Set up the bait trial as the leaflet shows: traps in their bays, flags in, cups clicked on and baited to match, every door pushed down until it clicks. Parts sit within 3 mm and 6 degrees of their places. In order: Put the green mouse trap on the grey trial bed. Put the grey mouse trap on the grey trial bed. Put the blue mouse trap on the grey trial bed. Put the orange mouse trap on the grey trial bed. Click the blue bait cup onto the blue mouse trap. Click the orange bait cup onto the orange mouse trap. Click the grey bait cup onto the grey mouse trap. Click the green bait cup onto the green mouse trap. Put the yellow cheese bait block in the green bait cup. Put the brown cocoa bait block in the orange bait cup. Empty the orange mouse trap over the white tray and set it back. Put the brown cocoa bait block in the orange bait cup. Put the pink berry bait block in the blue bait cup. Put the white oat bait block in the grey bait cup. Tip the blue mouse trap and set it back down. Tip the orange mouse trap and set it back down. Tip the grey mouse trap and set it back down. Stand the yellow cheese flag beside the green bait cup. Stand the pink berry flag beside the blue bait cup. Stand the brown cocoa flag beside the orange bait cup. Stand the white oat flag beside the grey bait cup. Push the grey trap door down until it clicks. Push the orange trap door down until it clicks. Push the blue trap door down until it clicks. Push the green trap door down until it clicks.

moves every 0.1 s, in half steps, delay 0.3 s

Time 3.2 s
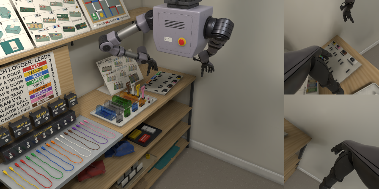C529 R626732762500600500559500581096t515488623i526605624m505606625r484606622l460602603e618635675 L513712730500600500441500419096t515512623i526395624m505394625r484394622l460398603e436632669

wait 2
R506506501504500501500
R514514501508502500500
R523522496513502498500
R531528496519502497500
R540536491523502496500
R548544483527504495500e500572449
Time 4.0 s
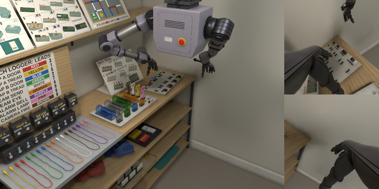C529 R629735762500600505560496580096t515488623i526605624m505606625r484606622l460602603e618638673 L513712730500600500441500419096t515512623i526395624m505394625r484394622l460398603e436632669

R550548471530502493500e496580436
R551550457532498492500
R548552440534494490500
R542552420534490490500
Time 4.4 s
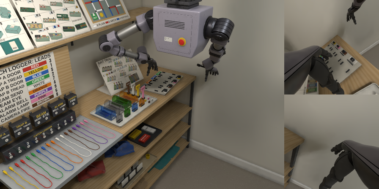C529 R637742760503598520561482577096t515488623i526605624m505606625r484606622l460602603e619647667 L513712730500600500441500419096t515512623i526395624m505394625r484394622l460398603e436632669

R531546404532484490500
R518542383531478490500
R498534371526470491500
R479530355520464492500
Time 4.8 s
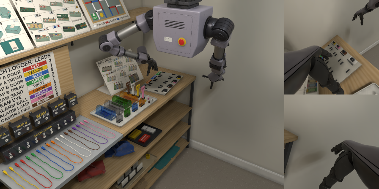C529 R646752748507590542555461574096t515488623i526605624m505606625r484606622l460602603e618663651 L513712730500600500441500419096t515512623i526395624m505394625r484394622l460398603e436632669

R457524341515458495500
R441518332511454498500
R426512325504448501500
R418506323498446502500
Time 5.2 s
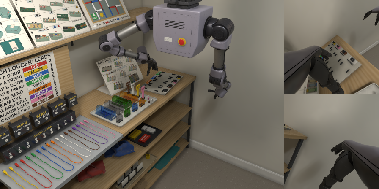C529 R645759722502582557535446576096t515488623i526605624m505606625r484606622l460602603e612677625 L513712730500600500441500419096t515512623i526395624m505394625r484394622l460398603e436632669

R411500326493446505500
R408494323488446508500
R410488330484448511500
R418482342482452511500
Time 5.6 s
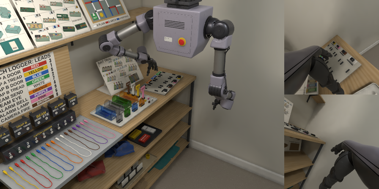C529 R629760686481581555506445583096t515488623i526605624m505606625r484606622l460602603e605681595 L513712730500600500441500419096t515512623i526395624m505394625r484394622l460398603e436632669

R427478358482456511500
R437476372482462511500
R450476391482468509500
R460480413484474507500
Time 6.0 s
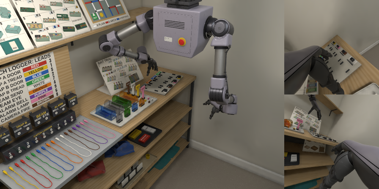C529 R610758652460585535479454586096t515488623i526605624m505606625r484606622l460602603e600676571 L513712730500600500441500419096t515512623i526395624m505394625r484394622l460398603e436632669

R473484440489482506500
R484490466493488505500
R493496484
hold
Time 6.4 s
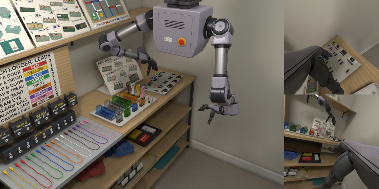C529 R599753628450585515462463585096t515488623i526605624m505606625r484606622l460602603e597669556 L513712730500600500441500419096t515512623i526395624m505394625r484394622l460398603e436632669

R500500500
hold
hold
B500500502
B500500507
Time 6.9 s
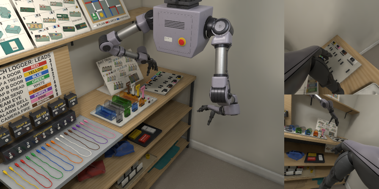C529 R598752626448585512460464584096t515488623i526605624m505606625r484606622l460602603e597668555 L513712730500600500441500419096t515512623i526395624m505394625r484394622l460398603e436632669

B500500513
B499501519
B499501525
B499501532
B499501537
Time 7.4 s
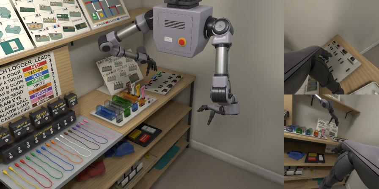C529 R598752627448585511459464584096t515488623i526605624m505606625r484606622l460602603e598668556 L511712729500600500442500418096t515512623i526395624m505394625r484394622l460398603e435632667

B499501543
B499501548
B498501554
B498502558
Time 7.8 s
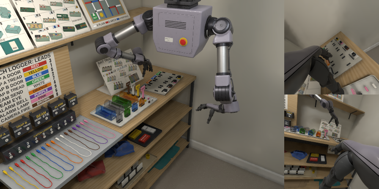C529 R597752632447585506451464579096t515488623i526605624m505606625r484606622l460602603e605668562 L500712725500600500451500413096t515512623i526395624m505394625r484394622l460398603e430632653

B498502563
B498502567
B498502570
B498502573
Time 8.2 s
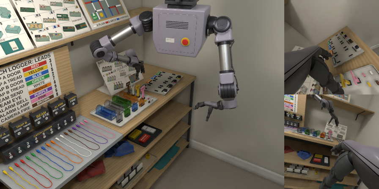C529 R595752637447585499441464572096t515488623i526605624m505606625r484606622l460602603e612668568 L486712716500600500463500407096t515512623i526395624m505394625r484394622l460398603e427632638

B498502578
B497502581
B497502582
B497502586
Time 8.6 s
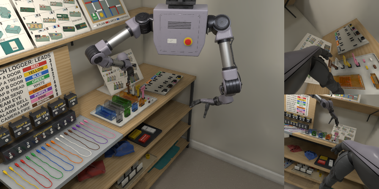C529 R590752647449585487426464556096t515488623i526605624m505606625r484606622l460602603e623668585 L466712699500600500485500401096t515512623i526395624m505394625r484394622l460398603e426632605

B497502588
B497502589
B498503590
B498503590
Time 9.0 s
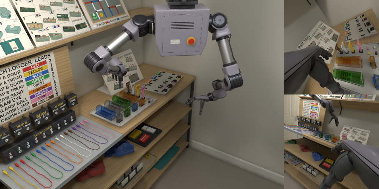C529 R584752653453585476416464540096t515488623i526605624m505606625r484606622l460602603e628668598 L451712679500600500506500400096t515512623i526395624m505394625r484394622l460398603e431632582

B497502591
B497502591
B497502590
B497502590
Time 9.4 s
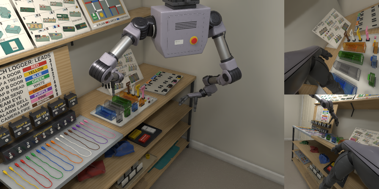C529 R574752660460585465408464517096t515488623i526605624m505606625r484606622l460602603e631668618 L439712651500600500531500405096t515512623i526395624m505394625r484394622l460398603e444632552

B497502586
B498502585
B498503583
B498503581
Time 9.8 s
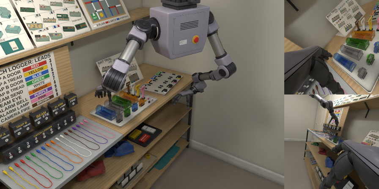C529 R561752664472585455407464490096t515488623i526605624m505606625r484606622l460602603e627668642 L435712617500600500557500418096t515512623i526395624m505394625r484394622l460398603e471632521

B497502578
B497502574
B498502570
B498502567
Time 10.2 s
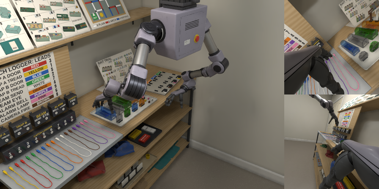C529 R550752665483585450412464468096t515488623i526605624m505606625r484606622l460602603e620668659 L439712589500600500575500434096t515512623i526395624m505394625r484394622l460398603e496632505

B498501563
B498501557
B499501552
B499501547
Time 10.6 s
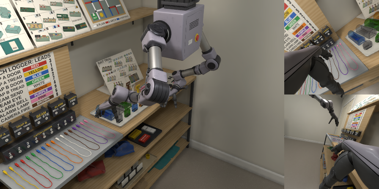C529 R541752663494585447420464451096t515488623i526605624m505606625r484606622l460602603e611668671 L447712567500600500587500450096t515512623i526395624m505394625r484394622l460398603e519632496

B499501541
B499501536
B499501530
B499501525
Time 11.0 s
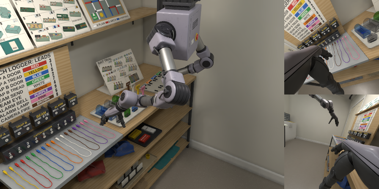C529 R536752661501585447427464441096t515488623i526605624m505606625r484606622l460602603e605668677 L455712554500600500592500462096t515512623i526395624m505394625r484394622l460398603e533632493

B499501518
B500501512
B500500506
hold
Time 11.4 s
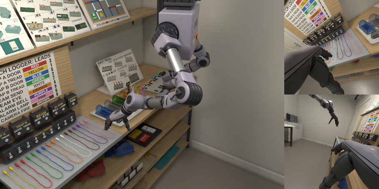C529 R532752660506585447433464435096t515488623i526605624m505606625r484606622l460602603e599668681 L462712545500600500595500470096t515512623i526395624m505394625r484394622l460398603e545632492

hold
hold
R496476501t500501500i500499500m500499500r500499500
R487450504502500500500t500504501i500496501m500496500r500496500l501497502
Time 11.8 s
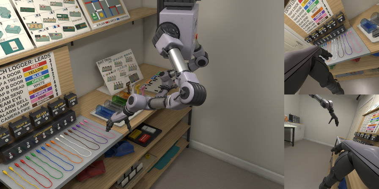C529 R531752659507585447435464434096t515488623i526605624m505606625r484606622l460602603e598668682 L463712543500600500596500472096t515512623i526395624m505394625r484394622l460398603e548632492

R461436513508498502500t500505501i500498501m500498500r500495500
R431438521514498503500t500516503i499491502m500493500
R405456529520496504500t500501500i500498500m500498500
R392474532522496504500t500498500
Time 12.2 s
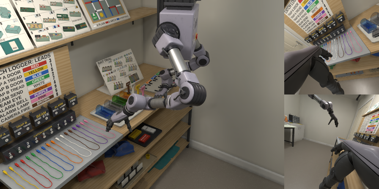C529 R530748660507585448435464433096t515489623i526604625m505605625r484605622l460602603e600667683 L463712543500600500596500472096t515512623i526395624m505394625r484394622l460398603e547632492

R388486533522496504500m500501500
R387486535522496504500
R387486535524496505500
R390488534524496505500
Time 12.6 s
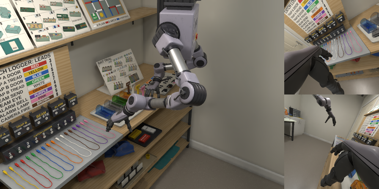C529 R513738665506591459437471428090t515495625i525599626m505601625r484601622l461599605e594671683 L463712543500600500596500472096t515512623i526395624m505394625r484394622l460398603e548632492

R388488533524496505500
R388486533524496505500
R388486533524496505500
R388488533524496505500
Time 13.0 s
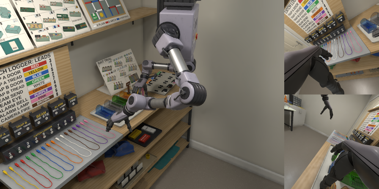C529 R487736674504597476440483422093t515492624i525601625m505601625r484601622l461599605e568680678 L463712543500600500596500472096t515512623i526395624m505394625r484394622l460398603e548632492

R392496532524496505500
R405506531522496504500
R439524519514498503500
R472534509
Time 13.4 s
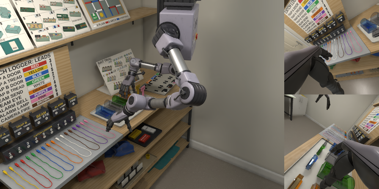C529 R467734681502599489443492418093t515492624i525601625m505601625r484601622l461599605e550681676 L463712543500600500596500472096t515512623i526395624m505394625r484394622l460398603e548632492

R496528501
R500512500502500502500
hold
hold
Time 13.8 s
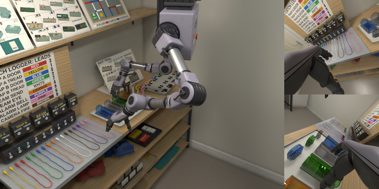C529 R453738685501600499444500417093t515492624i525601625m505601625r484601622l461599605e536679676 L463712543500600500596500472096t515512623i526395624m505394625r484394622l460398603e548632492

hold
hold
hold
R500522502t500503500i500495500m500497500r500497500l500499501
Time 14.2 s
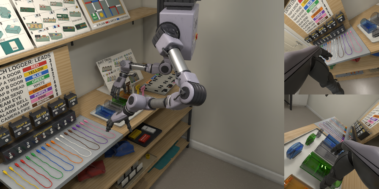C529 R453739686500600500444500417093t515492624i525601625m505601625r484601622l461599605e536679676 L463712543500600500596500472096t515512623i526395624m505394625r484394622l460398603e548632492

R499544504t500506500i499492500m500493500r501493500l501496502
R501558504t500509500i499490500m500490500r501490500l501493503
R502556502t500510500i499490500m500489500r501489500l502492503
R500544500t500511500i499489500m500489500r501489500l502491503
R500528500500500500500t500511500i499489500m500489500r501489500l502492502
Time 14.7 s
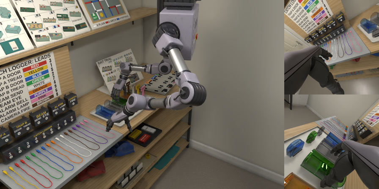C529 R453745686500600500444500417083t515497625i525594625m505597625r485596622l462596606e535679677 L463712543500600500596500472096t515512623i526395624m505394625r484394622l460398603e548632492

R500514500t500510500i499489500m500489500r501489500l502491501
R500508500t500510500i500495500m500490500r501494500l502491500
R500502500t500508500i500501500m500495500r500495500l502491499
Rt500500499i500499500m500500499r500495500l501497500
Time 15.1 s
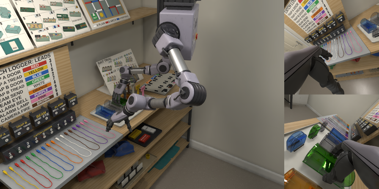C529 R453753686500600500444500417057t515510625i524581625m505583625r486583622l464585610e533678678 L463712543500600500596500472096t515512623i526395624m505394625r484394622l460398603e548632492

Rt500506499i500495499m500499499l501497500
Rt501512498i499491499m500496499r500498500
R500496500t501516498r500498500
R500476500t501517498i499491499m500495499l500498500
R500450500l501497500
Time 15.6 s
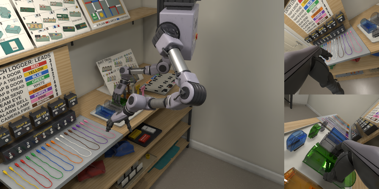C529 R453754686500600500444500417051t515512624i523578625m505578625r487577622l466575610e532678678 L463712543500600500596500472096t515512623i526395624m505394625r484394622l460398603e548632492

R503420505500504500500m500495499r500497499l500499500
R508400512500508500500
R517394526500516498500t500517498
R527402538500524498500
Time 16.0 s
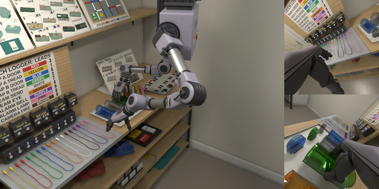C529 R453747686500600500444500417050t515513624i523578625m505577625r487577622l466574610e534678677 L463712543500600500596500472096t515512623i526395624m505394625r484394622l460398603e547632492

R538426548500530498500
R542448555500536500500
R546470560498540500500
R546488560498540500500
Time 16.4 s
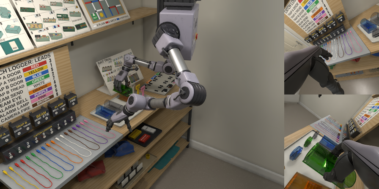C529 R457726692500600500434500425050t515513624i523578625m505577625r487576622l466575610e542680679 L463712543500600500596500472096t515512623i526395624m505394625r484394622l460398603e547632492

R546498560500540500500
R546500560500540500500
R546500560500540500500
R546500560500540500500
